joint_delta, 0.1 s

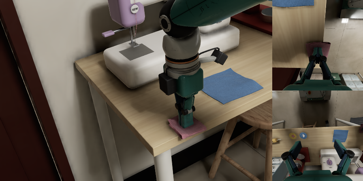R joints -30 51 54 -17 85 33, 550 24 989, 0 0 -100, 0 100 0, 96. L joints 18 53 63 -22 59 82, 595 385 768, 0 0 -100, -100 2 0, 0. Torso joints 471. Camera 134 689 1214, 77 -33 -54, -47 -87 -13

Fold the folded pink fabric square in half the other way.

R500501498500501500500 L501503501498499501501
